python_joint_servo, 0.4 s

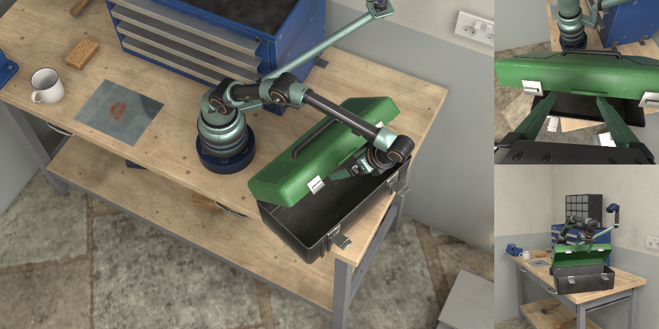R joints -39 44 50 121 12, 318 254 277, -45 -36 -82, -48 87 -11, 80. Camera 1163 -93 1794, -52 7 -85, 26 96 -9
arm.servo_j([-0.675, 0.769, 0.866, 2.113, 0.201])
arm.gripper.move(0.080)

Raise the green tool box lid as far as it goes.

arm.servo_j([-0.710, 0.508, 1.142, 2.094, 0.759])
